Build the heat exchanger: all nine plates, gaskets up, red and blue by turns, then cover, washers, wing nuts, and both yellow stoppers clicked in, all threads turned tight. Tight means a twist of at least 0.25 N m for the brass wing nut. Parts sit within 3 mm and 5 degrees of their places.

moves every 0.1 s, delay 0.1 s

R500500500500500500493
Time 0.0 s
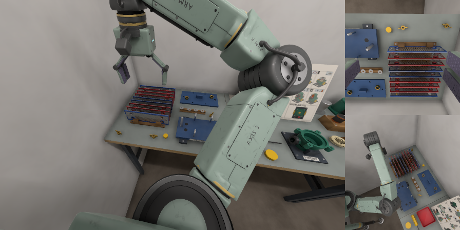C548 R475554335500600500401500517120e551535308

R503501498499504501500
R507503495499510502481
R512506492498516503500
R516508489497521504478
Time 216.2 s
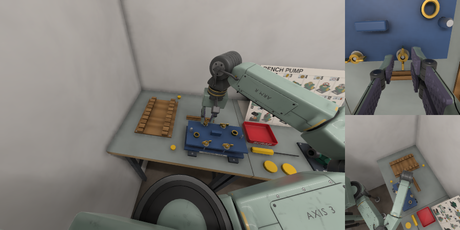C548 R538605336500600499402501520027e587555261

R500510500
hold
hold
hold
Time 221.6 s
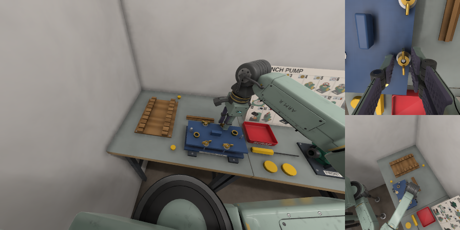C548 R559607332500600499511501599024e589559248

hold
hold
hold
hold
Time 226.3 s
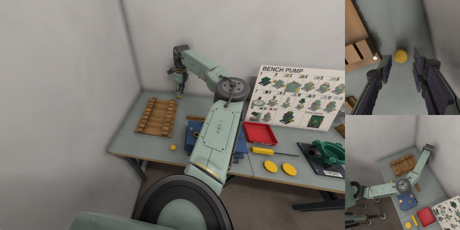C548 R510619408500600500549500587033e545562325

hold
R500503499
R500508499
R500512498
R500512498
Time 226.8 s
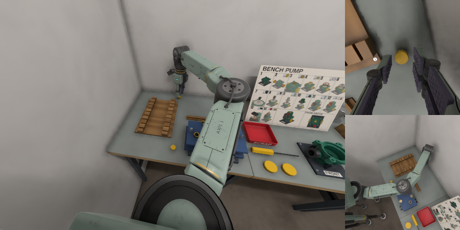C548 R510621408500600500549500587033e545562325

R500508499
hold
hold
R500500500500500500478
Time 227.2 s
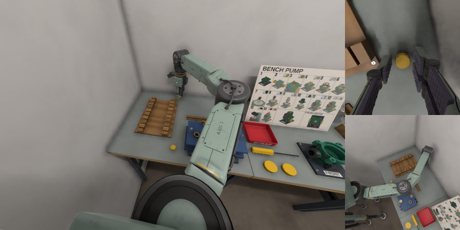C548 R510624407500600500549500587033e546564324

hold
hold
hold
hold
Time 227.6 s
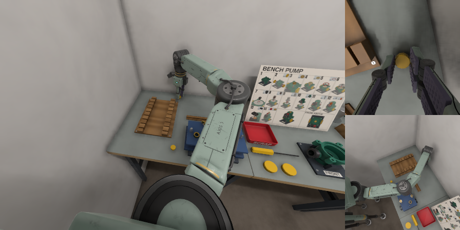C548 R510624407500600500549500587023e546564324

hold
hold
hold
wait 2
R500492500
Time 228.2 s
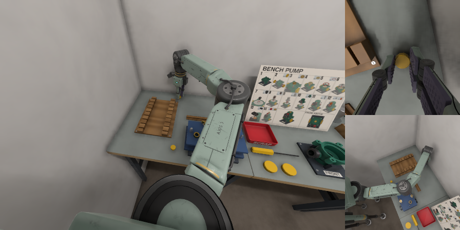C548 R510624407500600500549500587022e546564324

R501482499
R502470491
R503464480
R506469462
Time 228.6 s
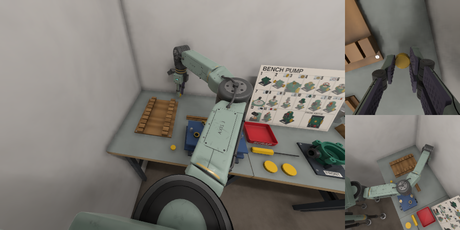C548 R510615405500600500549500587022e549558321

R509475447
R511480441499501500500
R511481441
R510481441
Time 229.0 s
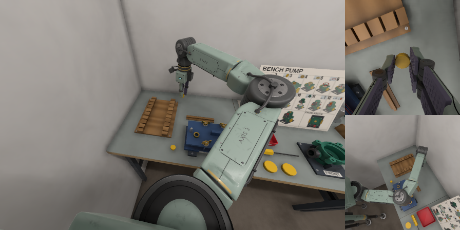C548 R514604382501600501550498587022e565549304

R510482440
R510485439499501501500
R511489438
R511494437498501500500
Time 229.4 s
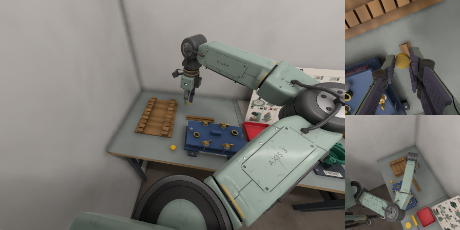C548 R519597356500600502551498586022e576544282

R511497438498501500500
R510499439
R509501443
R507506458
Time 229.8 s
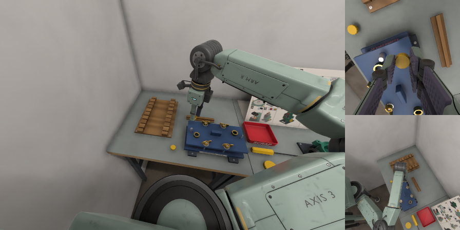C548 R523595330501600501552498586022e583545260

R505510475
R502510489
R500508497499501500500
hold
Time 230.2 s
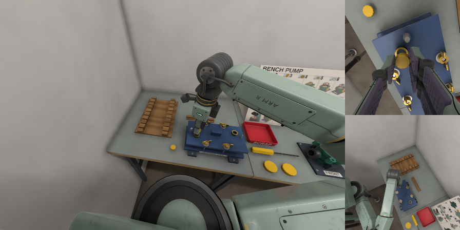C548 R525599320500600500552500586022e585548254

hold
hold
R500504500
R500508500
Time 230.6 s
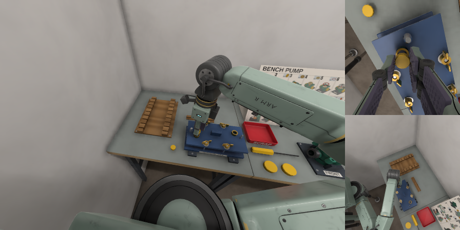C548 R525600320500600500552500585022e585548254

R500510501
R500510500
R499509500
R500512501
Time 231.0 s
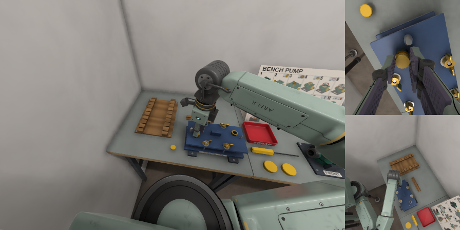C548 R525604320500600500552500585022e586550254

R500509500
R500511501
R500513501
R500514501
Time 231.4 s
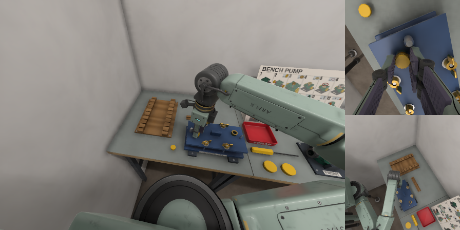C547 R525605321501600500552500585022e586550255

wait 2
R500509501
R500504501
R500500501
R500498501
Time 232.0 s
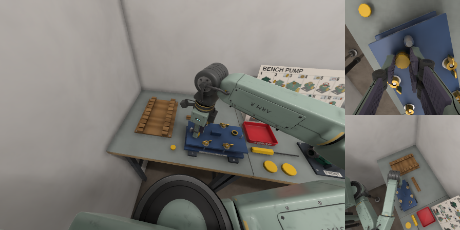C548 R524604320500600499552500585022e586550254

hold
R500497501
hold
hold
R500500500500500500500
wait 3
R500500500500500500512
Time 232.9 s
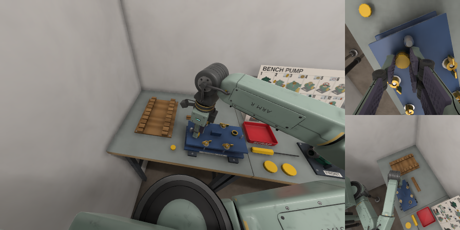C548 R524605320500600499552501585022e586550254

hold
hold
hold
R500497500
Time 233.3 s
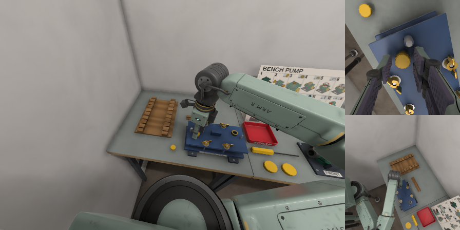C548 R525605320500600499552501585034e586550254

R500489500501500500500
R500483501
R500481501
R500486500
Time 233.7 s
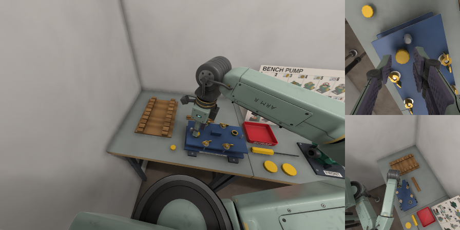C548 R525598320500600500552500585034e585548254

R500493500
R500498500
hold
hold
B497500500
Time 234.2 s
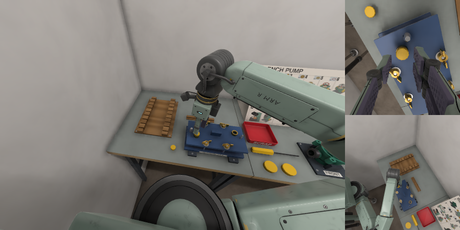C548 R524596320500600500552500585034e585547254

B486500500
B472500500
B464500500
B468500500
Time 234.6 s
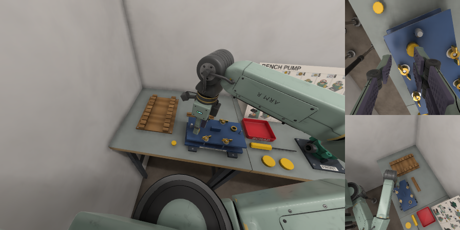C548 R524596320500600500552500585034e585547256

B481500500
hold
hold
hold
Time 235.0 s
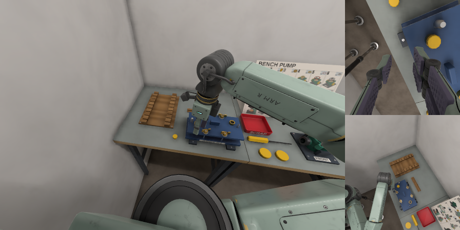C548 R524596320500600500552500585034e585547253

hold
hold
hold
R494500502
R486501504500499500500
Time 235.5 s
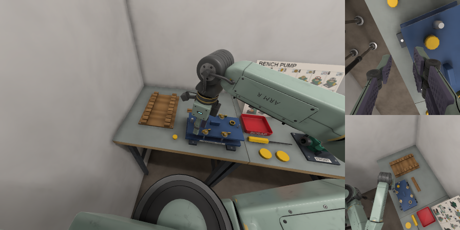C548 R524596320500600500552500585034e585547255

R473502509
R462504513500498500500e493502546
R457511514500498500500e490506553
R460520513500498500500
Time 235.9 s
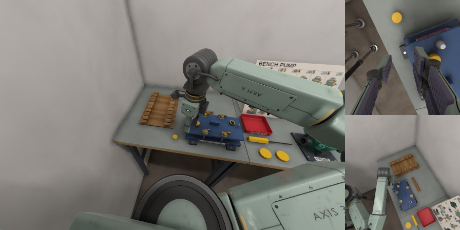C548 R511598324500600500550500586034e581546272

R473531508
R488539504
R497537501
R499529500
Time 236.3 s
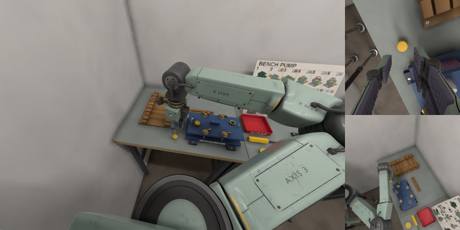C548 R501612328501600499549500587034e579549282

R500519500
R500509500
hold
hold
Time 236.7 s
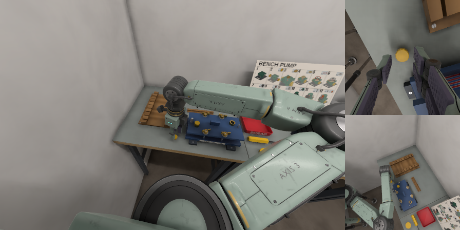C548 R501619328500600500549500587034e579551283

R500500500
hold
R500501500
R500505500
R500510500
R500512500
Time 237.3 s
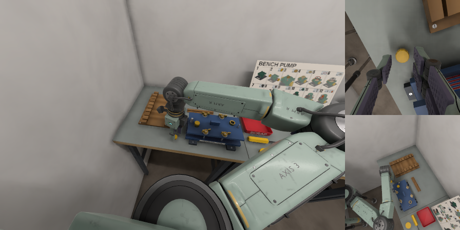C548 R501621328500600500549500587034e579552283

R500511500
R500506500
hold
R500500499
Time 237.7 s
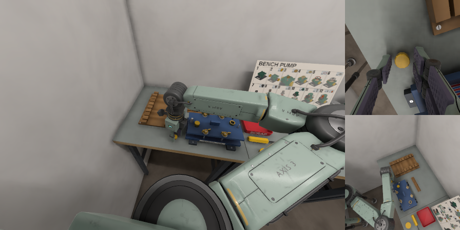C548 R501624328500600500549500587034e579553284

R500500499500500501478
R500500500
R500500500500500500500
hold
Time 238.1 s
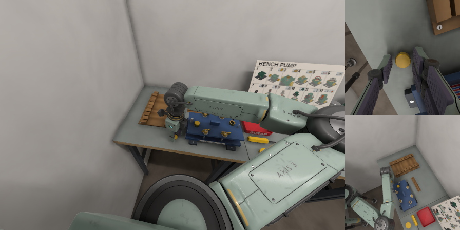C548 R501624328499600500549500587025e580553283

hold
hold
hold
hold
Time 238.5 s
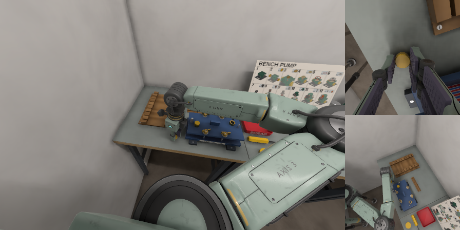C548 R501624328500600500549500587022e580553283

hold
hold
R500492500
R500482501
R501469501
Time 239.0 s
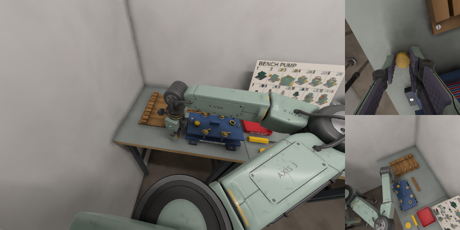C548 R501622328500600500549500587022e580553283

R501459500
R505453501
R512455501
R529466504
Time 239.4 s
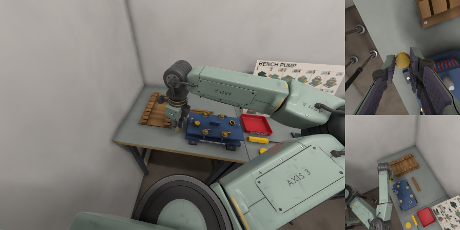C548 R504601328500600500549500587022e579545277

R546479507500501500500
R557490508
R560497508500501499500
R560500508
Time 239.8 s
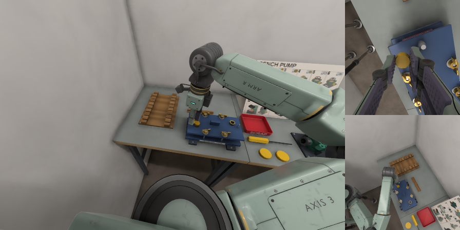C548 R523595331499600500550500586022e583549267

R562501509500501499500
R562501509e503500474
R560500508500501499500e500493478
R559500508e501499483
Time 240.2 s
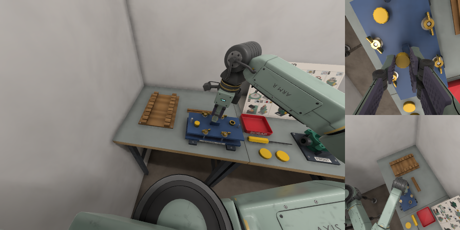C548 R553595335499600500552501586022e587553253

R552502507500501499500
R538506505
R522510503
R508510502
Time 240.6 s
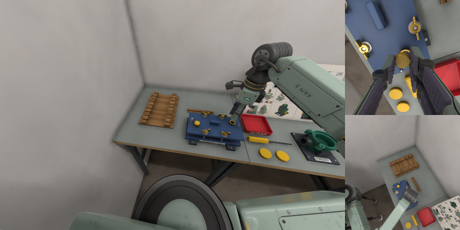C548 R569598337499600500552501585022e588555250

R503508501
R500505500
hold
hold
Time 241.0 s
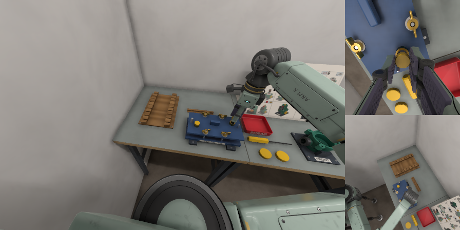C548 R570600337500600500552500585022e588556250

hold
R500503500
R500507500
R500510500
R499510500
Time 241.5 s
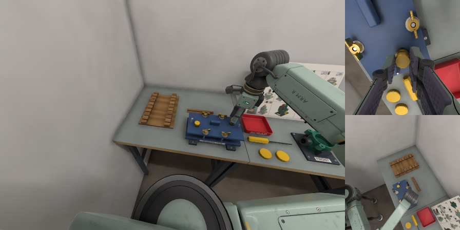C548 R570602337500600500552500585022e588557250

R500510500
R499511501
R500509501
R499510501
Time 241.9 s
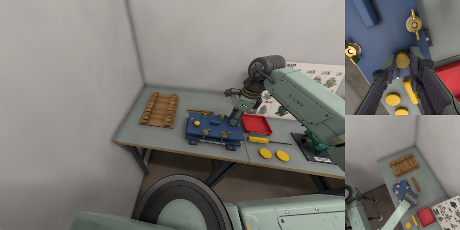C548 R570605337500600500552500585022e589559250

R499512501
R499513501
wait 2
R499508501
R499504501
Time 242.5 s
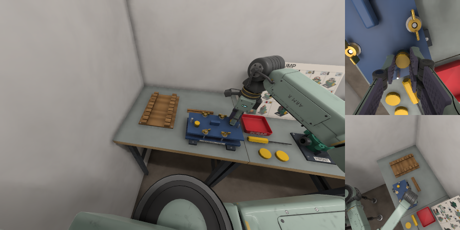C547 R570605337500600500552500585022e589559250

R499500501
R499498501
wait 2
R500500500
hold
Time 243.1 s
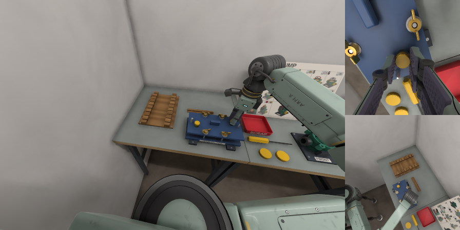C548 R570605336500600500552500585022e589559250

hold
hold
R500500500500500500512
hold
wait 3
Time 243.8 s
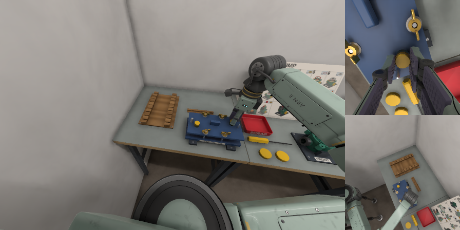C548 R570605336500600500552500585022e589559249

hold
hold
hold
R499496500
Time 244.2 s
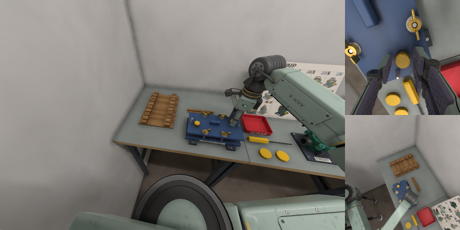C548 R570605336500600500552500585034e589559249

R499487501
R499476500500500500506
R497464495
R493456490500500500520
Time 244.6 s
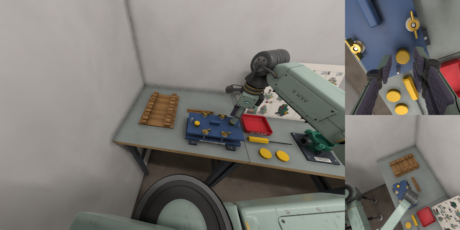C548 R570597336500600500552500585036e587554250

R489454484
R488460481500500500514
R491471485
R494482491
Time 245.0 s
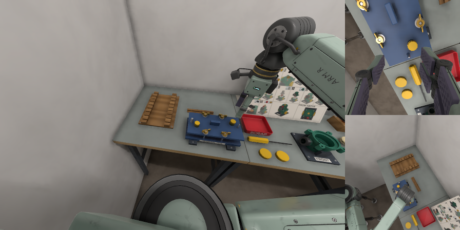C548 R565579330500600501552500585060e585546246

R497493496
hold
hold
hold
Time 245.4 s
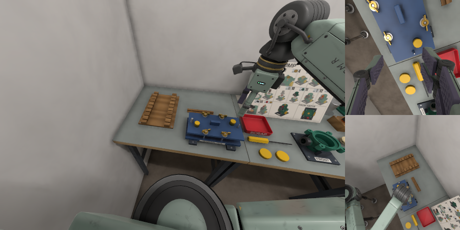C548 R564576328500600500552500585060e584545245

hold
hold
hold
hold
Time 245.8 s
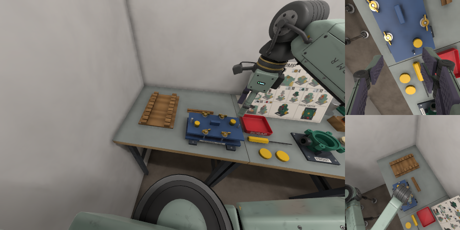C548 R564576328500600500552500585060e584545245

hold
hold
hold
hold
